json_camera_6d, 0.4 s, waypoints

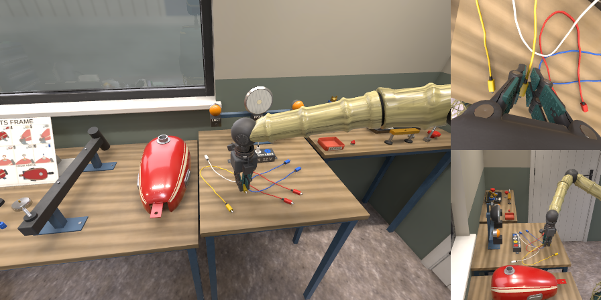R 65 123 748, 2 77 64, 96 -20 21, 12. Camera 592, 0 -82 -57
{"arm": {"position": [0.065, 0.123, 0.748], "rotation": [-0.292, -0.610, 0.737, 0.956, -0.202, 0.212], "gripper": 0.012}}

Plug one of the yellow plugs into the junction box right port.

{"arm": {"position": [0.059, 0.047, 0.781], "rotation": [-0.170, -0.893, 0.416, 0.980, -0.197, -0.023], "gripper": 0.000}}
